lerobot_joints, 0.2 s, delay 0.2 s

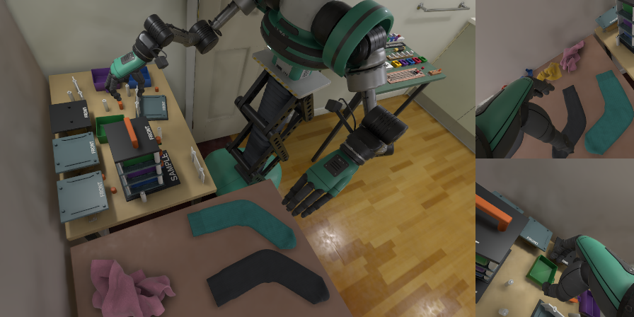R joints 39 13 -29 95 3 -93 39, 576 -135 1035, 3 -2 -100, 97 -24 4, 46, tips 15 16 124, 23 77 125, 7 78 125, -10 40 66, -21 39 60. L joints -2 43 36 125 54 -97 2, 381 431 1109, 0 0 -100, -100 0 0, 96, tips 15 12 123, 21 -106 124, 4 -106 126, -13 -107 122, -28 -104 102. Torso joints 366. Base. Camera 752 502 1599, -47 -38 -80, -78 60 18
{"right_j1.pos": 39.2, "right_j2.pos": 13.4, "right_j3.pos": -28.8, "right_j4.pos": 95.2, "right_j5.pos": 3.5, "right_j6.pos": -92.9, "right_j7.pos": 39.3, "right_grip.pos": 48, "right_thumb_x.pos": 15.1, "right_thumb_y.pos": 16.5, "right_thumb_z.pos": 124.4, "right_index_x.pos": 23.2, "right_index_y.pos": 77.4, "right_index_z.pos": 125.4, "right_middle_x.pos": 6.6, "right_middle_y.pos": 77.9, "right_middle_z.pos": 125.3, "right_ring_x.pos": -9.9, "right_ring_y.pos": 40.2, "right_ring_z.pos": 66.5, "right_little_x.pos": -21.0, "right_little_y.pos": 38.7, "right_little_z.pos": 59.7, "left_j1.pos": -2.2, "left_j2.pos": 42.9, "left_j3.pos": 35.8, "left_j4.pos": 124.6, "left_j5.pos": 53.6, "left_j6.pos": -97.2, "left_j7.pos": 1.9, "left_grip.pos": 100, "left_thumb_x.pos": 15.0, "left_thumb_y.pos": 12.1, "left_thumb_z.pos": 123.0, "left_index_x.pos": 21.1, "left_index_y.pos": -105.7, "left_index_z.pos": 124.2, "left_middle_x.pos": 3.6, "left_middle_y.pos": -106.4, "left_middle_z.pos": 125.9, "left_ring_x.pos": -12.5, "left_ring_y.pos": -106.9, "left_ring_z.pos": 121.5, "left_little_x.pos": -28.1, "left_little_y.pos": -104.4, "left_little_z.pos": 102.2, "t1.pos": 365.7, "forward.pos": 0.0, "left.pos": 0.0, "turn_left.pos": 0.0}

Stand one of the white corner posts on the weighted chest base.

{"right_j1.pos": 56.9, "right_j2.pos": 7.9, "right_j3.pos": -41.5, "right_j4.pos": 79.4, "right_j5.pos": 11.5, "right_j6.pos": -92.6, "right_j7.pos": 47.1, "right_grip.pos": 48, "right_thumb_x.pos": 15.2, "right_thumb_y.pos": 15.8, "right_thumb_z.pos": 124.5, "right_index_x.pos": 22.4, "right_index_y.pos": 77.6, "right_index_z.pos": 125.4, "right_middle_x.pos": 6.6, "right_middle_y.pos": 77.9, "right_middle_z.pos": 125.3, "right_ring_x.pos": -10.0, "right_ring_y.pos": 40.4, "right_ring_z.pos": 65.8, "right_little_x.pos": -20.8, "right_little_y.pos": 39.1, "right_little_z.pos": 59.5, "left_j1.pos": -2.3, "left_j2.pos": 42.8, "left_j3.pos": 35.9, "left_j4.pos": 124.5, "left_j5.pos": 53.7, "left_j6.pos": -97.2, "left_j7.pos": 1.8, "left_grip.pos": 100, "left_thumb_x.pos": 15.0, "left_thumb_y.pos": 12.0, "left_thumb_z.pos": 123.1, "left_index_x.pos": 21.1, "left_index_y.pos": -105.7, "left_index_z.pos": 124.2, "left_middle_x.pos": 3.7, "left_middle_y.pos": -106.0, "left_middle_z.pos": 125.8, "left_ring_x.pos": -12.6, "left_ring_y.pos": -106.9, "left_ring_z.pos": 121.5, "left_little_x.pos": -28.1, "left_little_y.pos": -104.4, "left_little_z.pos": 102.2, "t1.pos": 365.7, "forward.pos": 0.0, "left.pos": 0.1, "turn_left.pos": 0.0}
